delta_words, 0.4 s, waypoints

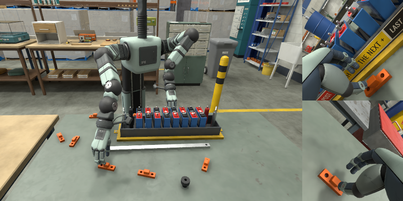R -168 510 482, 1 100 0, -22 0 -97, 27, tips 13 19 105, 19 60 105, 5 59 105, -8 34 55. L 114 511 836, 3 98 -21, -12 22 97, 27, tips 13 -19 105, 20 -59 105, 5 -59 105, -8 -34 56. Base. Camera 572, 1 47 88, 100 -2 0

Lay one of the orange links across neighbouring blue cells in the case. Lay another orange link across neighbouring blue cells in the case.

R down 37 away 4 ccw 1 open 1t500500500i500500500m500500500r500500500 L left 4 down 34 away 1 cw 1 open 1t500500500i500500500m500500500r500500500 B500500500
